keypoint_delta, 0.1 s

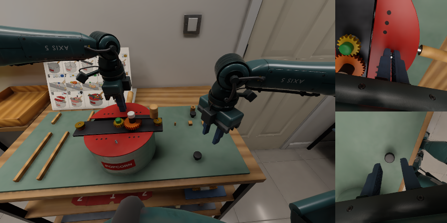R 135 336 279, 0 100 -1, 50 -1 -87, 34. L -161 312 388, 1 100 2, -8 -1 100, 4. Base. Head -13 41. Camera 1313, 0 65 76, 100 0 0

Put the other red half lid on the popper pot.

R500500500 L500512499500499494500499503 B500500500 E501500
